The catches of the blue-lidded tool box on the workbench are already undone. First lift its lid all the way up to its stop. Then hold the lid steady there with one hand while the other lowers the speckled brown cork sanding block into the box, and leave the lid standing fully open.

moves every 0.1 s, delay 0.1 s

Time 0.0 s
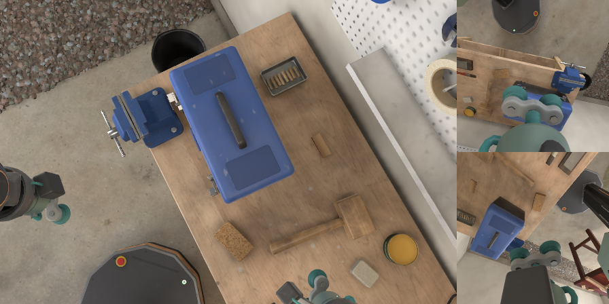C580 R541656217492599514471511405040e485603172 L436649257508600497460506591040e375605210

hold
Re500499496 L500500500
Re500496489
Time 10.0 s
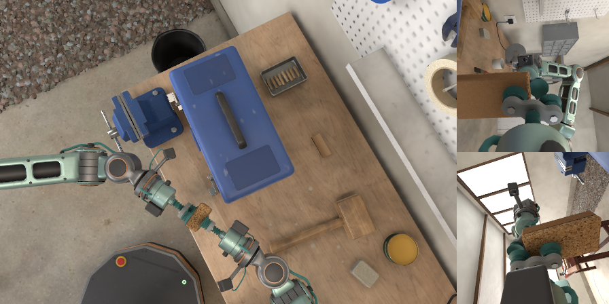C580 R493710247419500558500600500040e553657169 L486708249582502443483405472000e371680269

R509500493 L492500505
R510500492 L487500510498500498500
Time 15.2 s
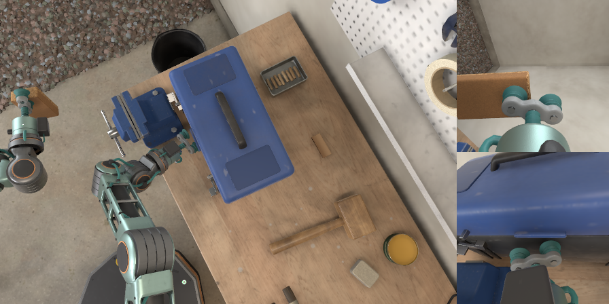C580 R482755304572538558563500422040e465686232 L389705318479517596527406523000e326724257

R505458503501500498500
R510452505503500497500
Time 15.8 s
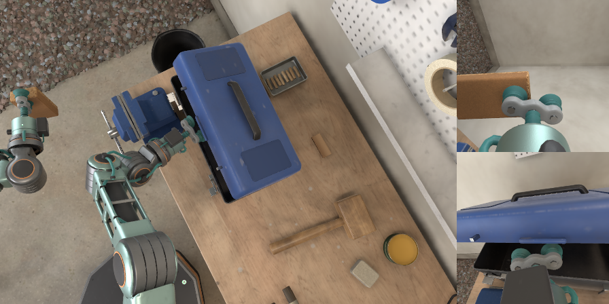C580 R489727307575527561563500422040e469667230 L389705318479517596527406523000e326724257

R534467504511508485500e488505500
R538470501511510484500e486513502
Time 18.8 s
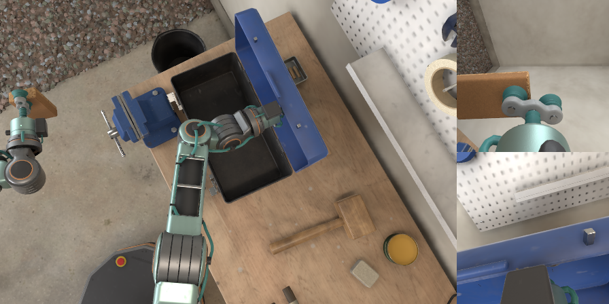C580 R551707317591508541541499409000e484677231 L388705318479517596526406522000e327725257

R521513509497500509500
R519513507498501508500 L504499501503502501500e500496500
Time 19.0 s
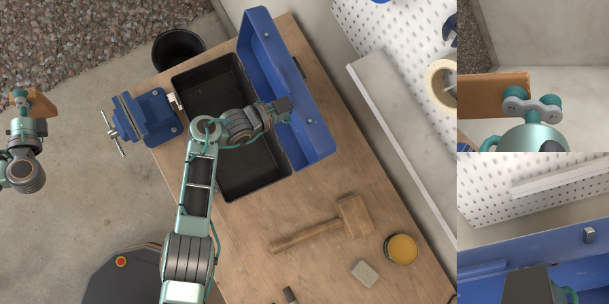C580 R555708319590517540541499409000e487679231 L389705318479517596526406522000e327725257

R518513504499501506500e504537500 L514500505503505501500e499486505
R513511503500501503530e502537499 L527500511503510501500e495470510
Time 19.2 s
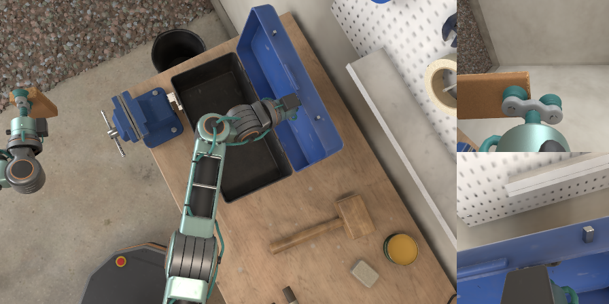C580 R558710320588524540541499409000e489685231 L390705318481517597527406522000e328726257

R506508503501500501500 L542500515503515501500e498454516
R503506502 L554501517503519500500e501436519
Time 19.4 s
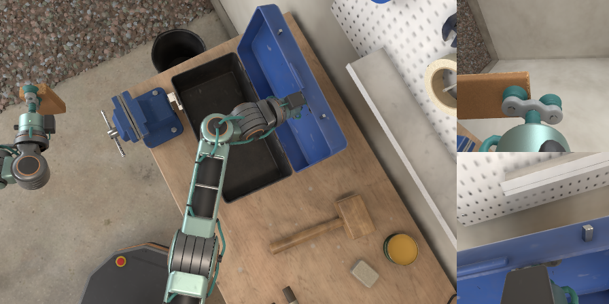C580 R560711321588527539541499409000e490692231 L396706321488517598529406520000e328721259

Re499502500 L559501517502522500500e502421517
R502501501 L559501517502524500500e508417513
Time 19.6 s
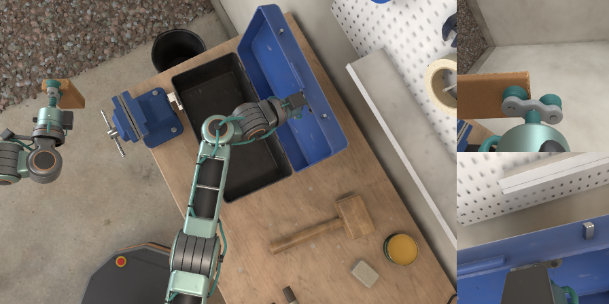C580 R561712321588527540541500409040e490694231 L410707325502516599532406515000e330711264

R500499501 L559501515502525500500e516428508
L567500514502528500500e524451507
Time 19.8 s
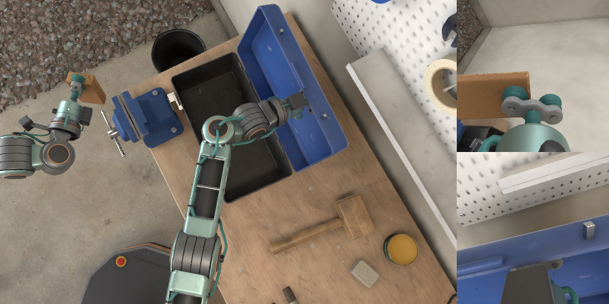C580 R561712321588526540541500409040e490694231 L422708329518517597534406510000e333696267

R503501500 L579501511503532500500e533471506
L586502506504535500500e541488506
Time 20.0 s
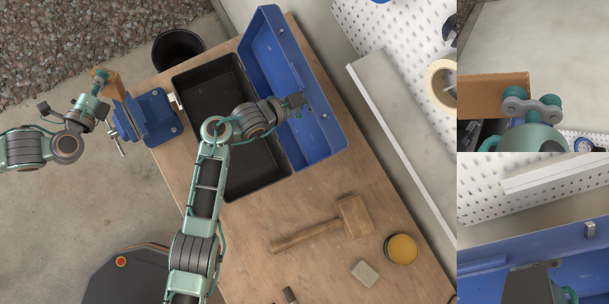C580 R561712322588526540541500409040e490695231 L437708332537519591536407504000e339686269

R502502500 L584504500503536499500e544500504
L579505495503535499500e545508501
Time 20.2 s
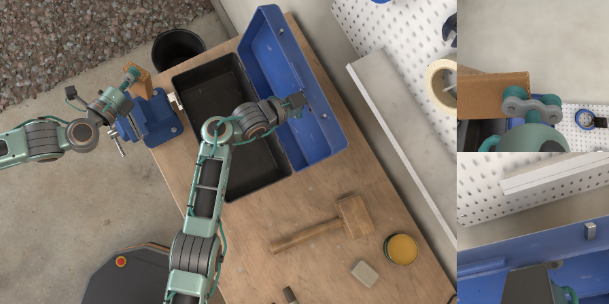C580 R561712322588526540541500409040e490694230 L456709333558519579537407495000e348682270

L571504492503533499500e547512499
L559504490502529498500
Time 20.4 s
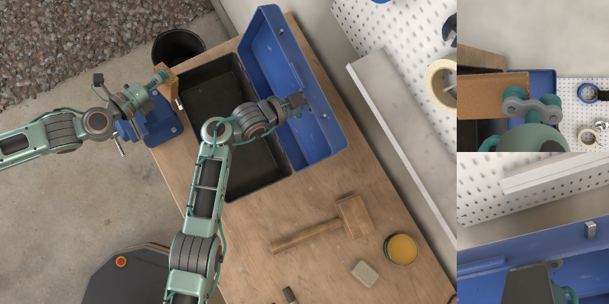C580 R561712322588526540541500409040e490694230 L472710332575519563535407486000e359683270

L540503491502522498500
L522502494502513498500
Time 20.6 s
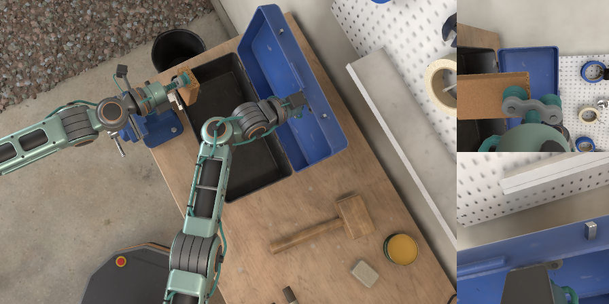C580 R561712322588526540541500409040e490694230 L484711330586519547532407480000e369685270

L509501497501506497500
hold
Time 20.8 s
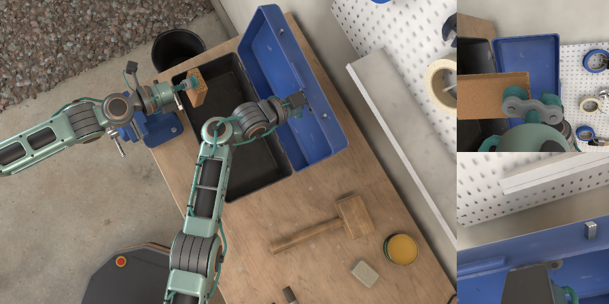C580 R561712322588526540541500409040e490694230 L487712329589519542531408477000e373686269

L501500500500502496500
L501500500
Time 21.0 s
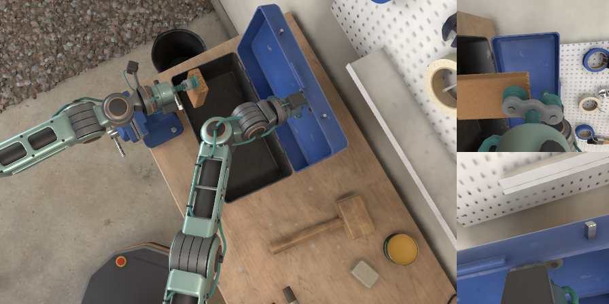C580 R561712322588526540541500409040e490694230 L487712329589519541530407477000e374686269

L501500500501501496500
L501499500501501496500
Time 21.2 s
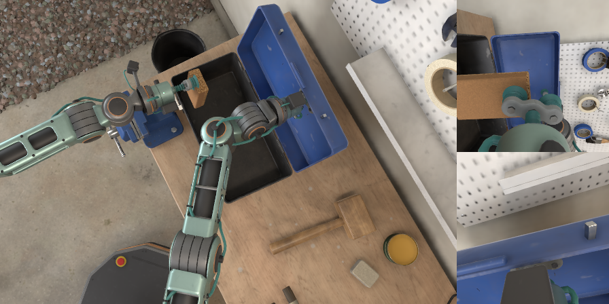C580 R561712322588526540541500409040e490694230 L487712329590519540529407478000e374687269

hold
hold
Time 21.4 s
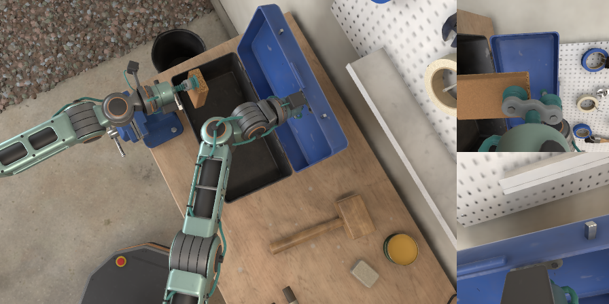C580 R561712322588526540541500409040e490694230 L487712329590518540528407478000e374687269

L501500500500501497500
L501501500
L502509499501501497500
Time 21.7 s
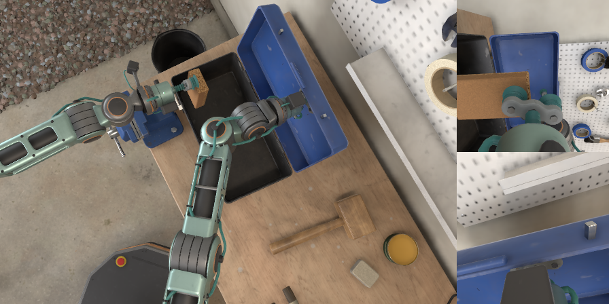C580 R561712322588526540541500409040e490694230 L487712329590518540528407478000e374687269

L503520499
L503530499
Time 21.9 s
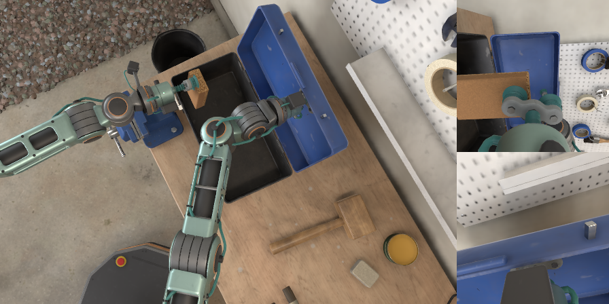C580 R561712322588526540541500409040e490694230 L487713329590518540528406478000e374688269

L503537498
L503541498
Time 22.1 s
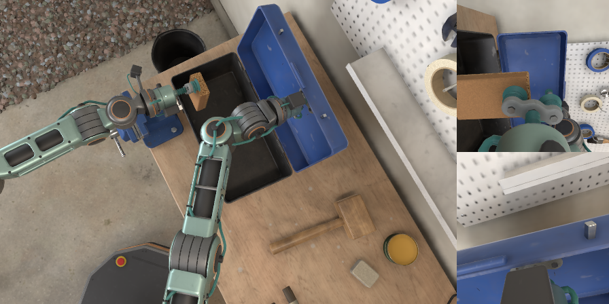C580 R561712322588526540541500409040e490694230 L488719329590518540528406478000e375692268

L501542500
L501540500
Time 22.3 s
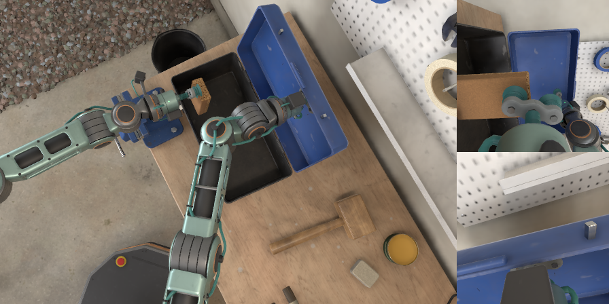C580 R561712322588526540541500409040e490694230 L488728328590518540528406478000e377697267

L501536500
L501529499
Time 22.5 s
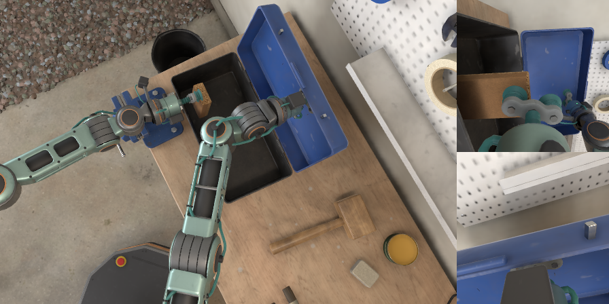C580 R561712322588526540541500409040e490694230 L488737329590518540528406478000e380703266

L500523499
L500517499
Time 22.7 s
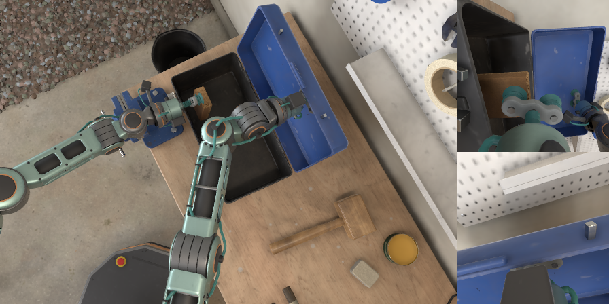C580 R561712322588526540541500409040e490694230 L488744329590517540528406478000e382708264

L500513499
L500512500
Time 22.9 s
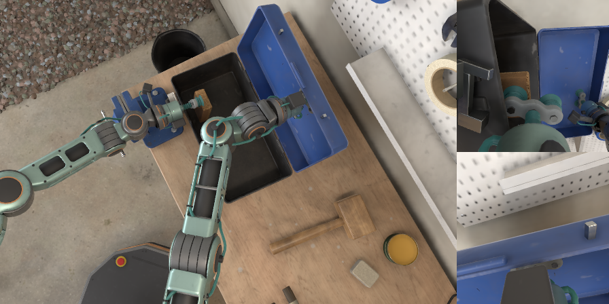C580 R561712322588526540541500409040e490694230 L489747328590517540527406478000e383710263

L501515499
L501516499
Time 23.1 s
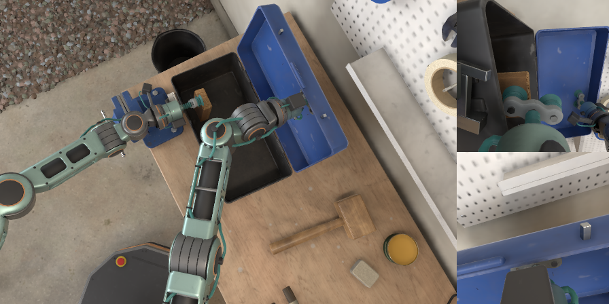C580 R561712321588526540541500409040e490694230 L488747329590516541527406477000e384711262

hold
hold
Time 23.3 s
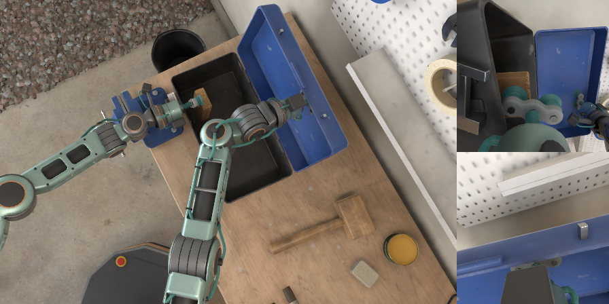C580 R561712320588526540541500409040e490694230 L488746329590515541526406477000e385712262

L501505499
L501494498
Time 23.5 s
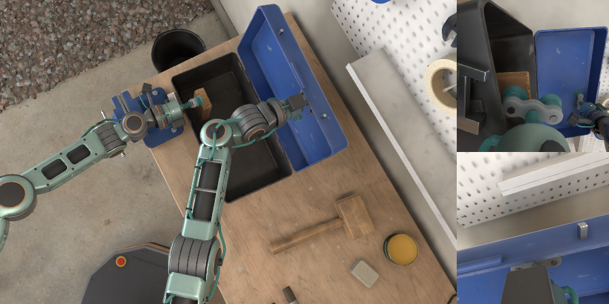C580 R561712320588526540541500409040e490695230 L488746329590515541527406477000e385712262

L502485497e489488506
L502480494e492489504
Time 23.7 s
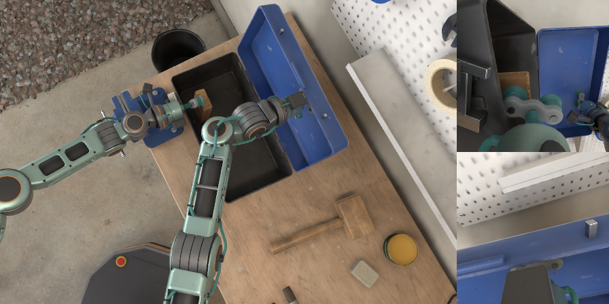C580 R561713322588526539541500409040e490695230 L489745329590517540528406479000e382709264

L507487483e494495502
R502499498 L511494476e494498500
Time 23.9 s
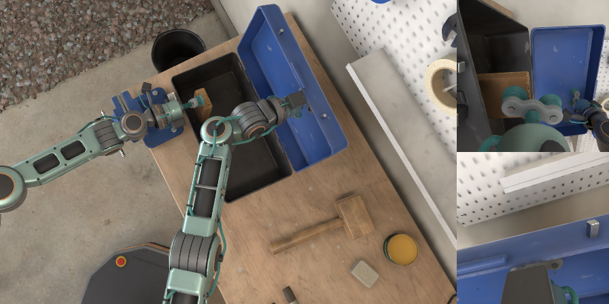C580 R561712322588526540541500409040e490695230 L489741326590518540528406478000e381706265

L515500471e497502499
L516503470e500504498
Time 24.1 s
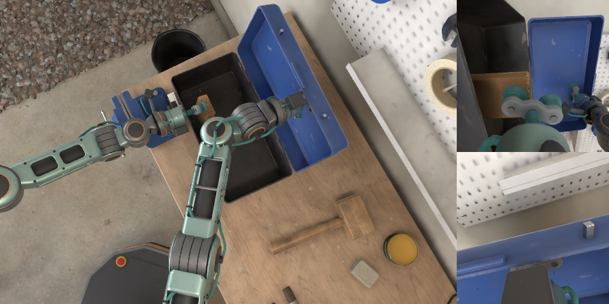C580 R561712321588526540541500409040e490694230 L492741321590518540528406478000e379705266

L514504472e502506498
L511504477e501507497
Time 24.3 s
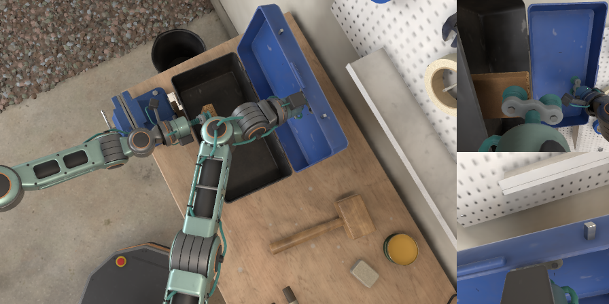C580 R561712322588526540541500409040e490694230 L495742314590518540528406478000e380705266

L507504485e500506497
L504503492e501506498
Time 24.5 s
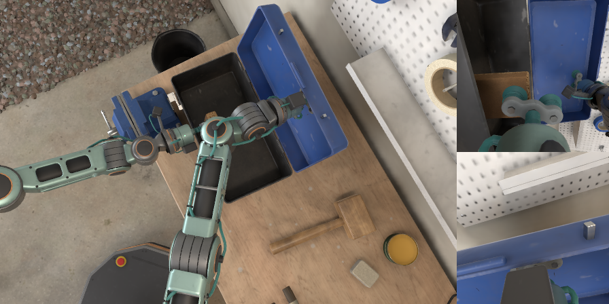C580 R561712321588526540541500409040e490694230 L497742309590518540528406478000e380705265

L502502496e499505498
Le500505499
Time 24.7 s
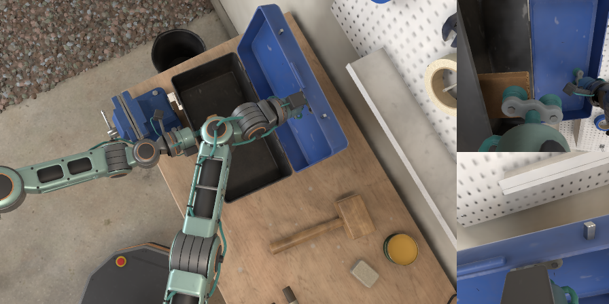C580 R561712322588526540541500409040e490694230 L497743308590518540528406478000e380705265

Le499504499
Le500504499
